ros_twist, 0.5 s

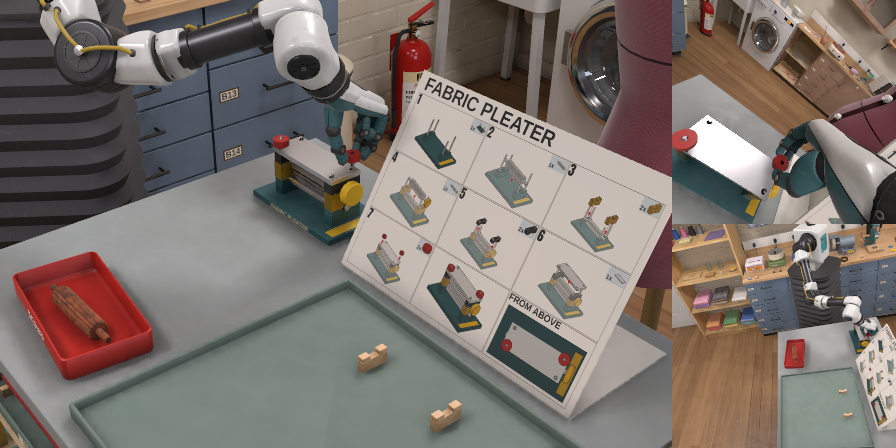R 533 -417 123, -2 1 -100, 80 60 -1, 18, tips 15 31 124, 23 64 125, 6 64 125, -10 43 56, -22 42 51. Base. Camera 434 -1702 786, 5 85 -52, 100 -6 0

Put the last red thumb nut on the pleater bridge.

twist: {linear: {x: 0.004, y: -0.002, z: -0.013}, angular: {x: 0.00, y: -0.03, z: 1.11}}
gripper: {position: 0.002}
thumb: {thumb_x: 0.000, thumb_y: 0.014, thumb_z: -0.006}
index: {index_x: 0.001, index_y: -0.006, index_z: -0.001}
middle: {middle_x: 0.000, middle_y: -0.004, middle_z: -0.001}
ring: {ring_x: 0.000, ring_y: 0.000, ring_z: 0.000}
little: {little_x: 0.000, little_y: 0.000, little_z: 0.000}
cmd_vel: {linear: {x: 0.000, y: 0.000}, angular: {z: 0.000}}
